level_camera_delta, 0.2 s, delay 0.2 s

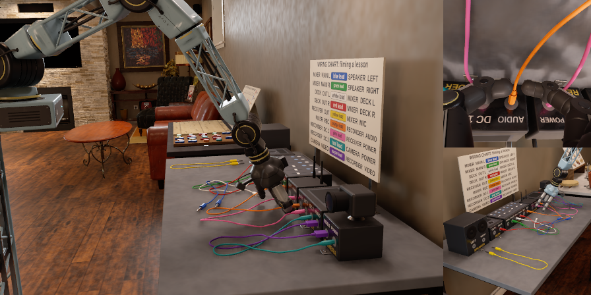R 178 436 1179, 41 91 13, -20 -5 98, 11, tips 0 -18 158, 30 125 157, 0 16 160, -30 125 156. Camera 469, -1 20 98, 100 3 0

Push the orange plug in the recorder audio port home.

R501500499500500500490t500505500i500500500m500495500r500500500
